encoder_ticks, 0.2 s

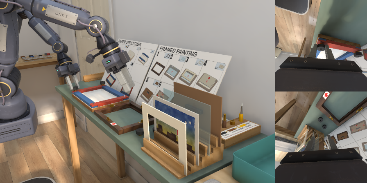R joints 20 10 -20 89 -19 45 14, 415 -577 184, 29 -31 -91, 73 69 0, 42. L joints -11 33 16 117 -11 24 -46, 391 -23 56, 9 -45 -89, 98 20 -1, 27. Torso joints 439. Base. Camera -2 -1338 440, 48 82 -31, 85 -52 -5
2279,2158,1822,3060,1832,2558,2203,42,1928,2423,2233,3383,1924,2316,1527,27,439,0,0,2048

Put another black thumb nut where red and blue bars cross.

2279,2157,1821,3060,1832,2558,2203,42,1973,2438,2276,3363,1920,2352,1455,0,439,0,0,2048
